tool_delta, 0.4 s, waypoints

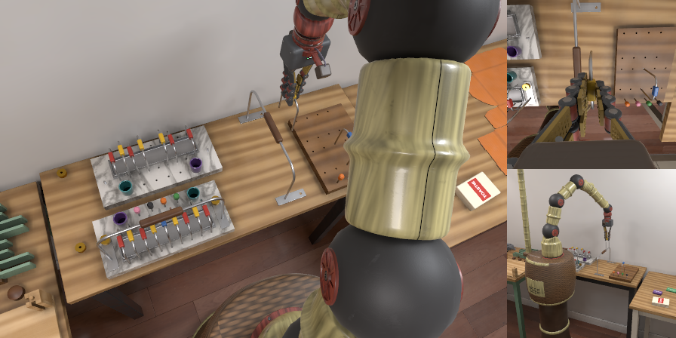R 169 727 584, 1 100 0, 91 -1 41, 11. Base. Camera 1005, 9 89 45, 99 -10 0

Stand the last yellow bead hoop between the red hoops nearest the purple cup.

R557360494501500501489 B500500500
